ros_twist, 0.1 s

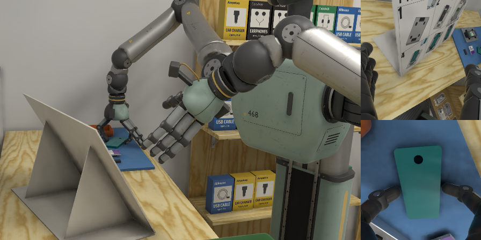R 196 -632 18, 0 0 -100, -59 80 0, 56, tips 0 -37 135, 23 101 131, 0 37 137, -23 102 129. L 523 28 269, 26 -74 -63, -67 -60 43, 126, tips 0 76 145, 23 -74 147, 0 -74 147, -23 -74 147. Base. Camera 1088 706 493, -65 -72 -23, -75 66 5

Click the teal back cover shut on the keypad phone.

right_twist: {linear: {x: 0.000, y: 0.000, z: 0.000}, angular: {x: 0.00, y: 0.00, z: 0.00}}
right_gripper: {position: 0.048}
right_thumb: {thumb_x: 0.000, thumb_y: 0.015, thumb_z: -0.020}
right_index: {index_x: 0.000, index_y: 0.000, index_z: 0.000}
right_middle: {middle_x: 0.000, middle_y: -0.015, middle_z: -0.015}
right_ring: {ring_x: 0.000, ring_y: 0.000, ring_z: 0.000}
left_twist: {linear: {x: 0.001, y: -0.004, z: -0.001}, angular: {x: 0.00, y: 0.00, z: 0.00}}
left_gripper: {position: 0.126}
left_thumb: {thumb_x: 0.000, thumb_y: 0.000, thumb_z: 0.000}
left_index: {index_x: 0.000, index_y: 0.000, index_z: 0.000}
left_middle: {middle_x: 0.000, middle_y: 0.000, middle_z: 0.000}
left_ring: {ring_x: 0.000, ring_y: 0.000, ring_z: 0.000}
cmd_vel: {linear: {x: 0.000, y: 0.000}, angular: {z: 0.00}}
